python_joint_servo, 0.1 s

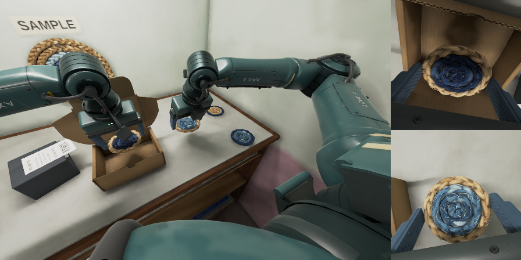R joints 102 51 -90 123 -101 84 -112, 450 -174 111, 40 3 -92, 7 -100 0, 94. L joints 102 22 -89 105 -94 91 -93, 450 32 114, 28 1 -96, -7 100 -1, 95. Torso joints 240. Base. Camera 105 -37 396, 67 -33 -66, -44 -90 0
right.servo_j([1.777, 0.896, -1.572, 2.142, -1.756, 1.473, -1.954])
right.gripper.move(0.094)
left.servo_j([1.781, 0.379, -1.554, 1.834, -1.646, 1.589, -1.616])
left.gripper.move(0.095)
torso.move(0.240)
base.move(0.000, 0.000, 0.000)

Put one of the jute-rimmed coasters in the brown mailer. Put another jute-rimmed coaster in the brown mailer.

right.gripper.move(0.090)
left.servo_j([1.772, 0.382, -1.560, 1.838, -1.655, 1.582, -1.615])
left.gripper.move(0.090)
